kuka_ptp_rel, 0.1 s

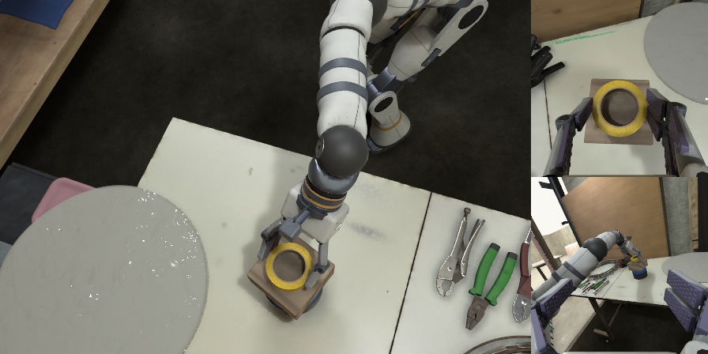R joints 144 59 96 144 63 17 74, 325 27 340, 30 95 -7, 90 -31 -30, 120. L joints 145 7 -75 58 -99 61 -40, 586 568 173, 50 26 -82, 46 -89 0, 75. Torso joints 318. Camera 630 749 921, -9 -41 -91, -91 41 -10

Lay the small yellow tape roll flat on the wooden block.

L: PTP_REL {A1 -0.27, A2 -0.24, A3 0.30, A4 0.61, A5 0.36, A6 -0.46, A7 -0.44}
L: GRIP(64.0)
